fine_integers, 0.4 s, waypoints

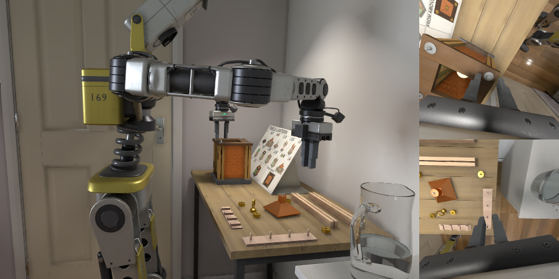R 535 -137 1015, 0 0 -100, 38 -92 0, 16. L 327 427 1014, 0 0 -100, -93 -36 0, 33. Base. Camera 218 -959 1199, 4 99 -14, 100 -4 2
53523,-13748,101522,-30777,-6150,5,1569,32704,42682,101444,25911,-17724,31,3319,0,0,0

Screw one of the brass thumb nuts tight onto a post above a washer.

53531,-13750,101518,-30776,-6144,2,1569,33809,37452,101225,27654,-14871,14,3319,4,0,-3
